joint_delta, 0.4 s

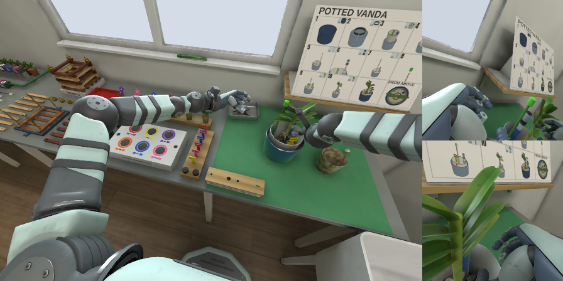R joints 124 21 33 97 40 22 49, 642 -206 949, 46 37 -80, 58 -81 -4, 21, tips 14 15 91, 14 62 92, 5 36 60, -8 34 53. L joints 100 31 54 77 -20 -15 3, 639 7 1040, -12 -96 -25, -99 12 0, 21, tips 14 -16 90, 14 -62 92, 5 -37 63, -8 -34 56. Torso joints 718. Base. Head 15 51. Camera 131 20 1445, 60 16 -78, 25 -97 0

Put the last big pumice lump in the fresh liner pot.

R647599488609506452396499t500500500i500501500m500500502r500500503 L500500500499500500500500t500501500i501500500m500500500r500500500 B500500500
